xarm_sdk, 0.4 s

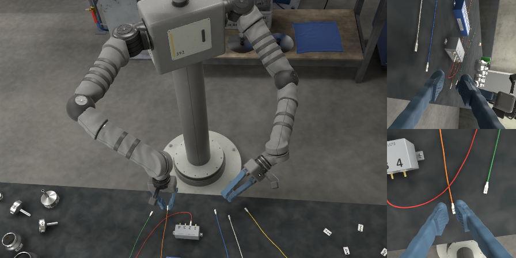R 598 -314 41, 13 -6 -99, -45 -89 0, 11. L 673 -89 83, 21 -90 -37, -6 -39 92, 24. Camera 1297 -350 1442, -57 15 -81, 35 93 -8
right.set_servo_cartesian([598.4, -313.7, 40.6, -180.0, -8.2, -26.9])
right.set_gripper_position(75)
left.set_servo_cartesian([672.7, -88.8, 82.9, 112.2, -7.9, 9.7])
left.set_gripper_position(165)

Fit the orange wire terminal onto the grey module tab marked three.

right.set_servo_cartesian([597.6, -315.7, 35.6, -179.9, -8.5, -24.4])
left.set_servo_cartesian([672.6, -88.7, 83.0, 112.2, -7.9, 9.8])
